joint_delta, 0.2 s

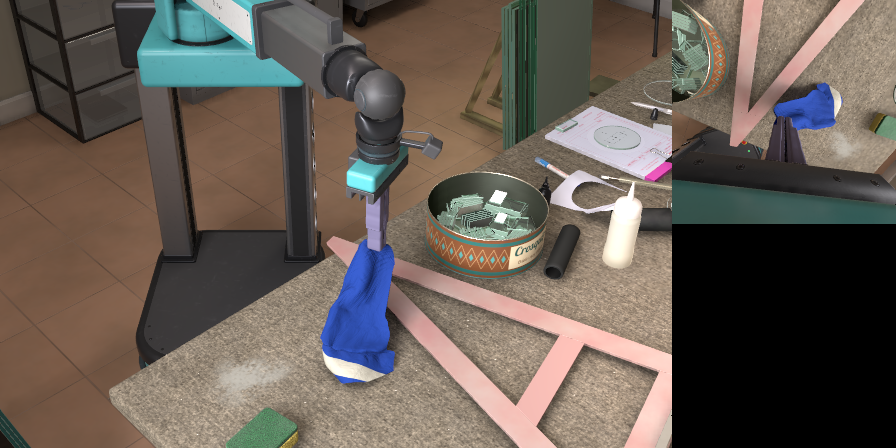R joints -30 93 203 0 -94 -33, 673 362 944, 0 0 -100, 89 -45 0, 1. Torso joints 651. Camera 1827 329 1817, -81 -2 -59, -2 100 -1

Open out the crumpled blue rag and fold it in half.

R511531526500469594499
